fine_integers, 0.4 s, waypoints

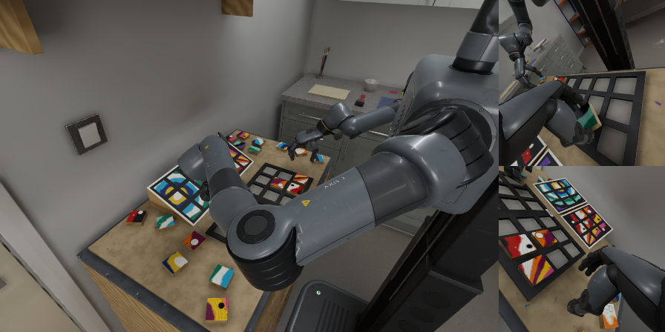R 382 -211 78, 0 0 -100, 95 30 0, 62, tips 16 7 124, 27 85 124, 6 86 125, -13 41 66. L 464 173 77, 0 0 -100, 64 76 0, 45, tips 17 -16 124, 26 -78 125, 6 -78 124, -14 -43 56. Base. Camera 185 631 645, 37 -71 -60, -88 -48 3
38226,-21143,7845,18545,25310,-51,6168,1637,733,12351,2708,8533,12430,560,8568,12497,-1315,4062,6616,46395,17253,7732,10767,29482,22,4521,1678,-1621,12368,2635,-7773,12466,560,-7810,12445,-1355,-4270,5626,0,0,0

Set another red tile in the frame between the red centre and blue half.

41620,-30442,7565,14106,28033,-107,6180,1647,751,12350,2753,8549,12432,560,8558,12500,-1336,4073,6589,47950,10517,7266,2227,31247,-92,3032,1801,-2887,12176,2539,-7070,12379,560,-7159,12274,-1332,-4208,5652,12,0,1
